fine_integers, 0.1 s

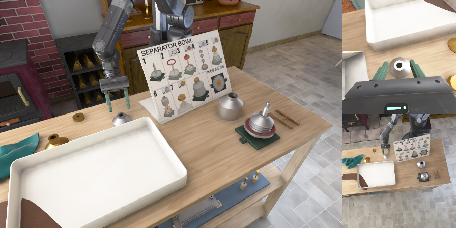R 431 -494 63, 68 -13 -72, -19 -98 0, 60. Base. Camera 1106 -614 574, -68 36 -64, 47 88 0
43074,-49444,6329,28352,-2674,11487,6018,0,0,0

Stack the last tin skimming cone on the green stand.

44039,-49632,4832,28356,-2674,11488,6018,6,14,1
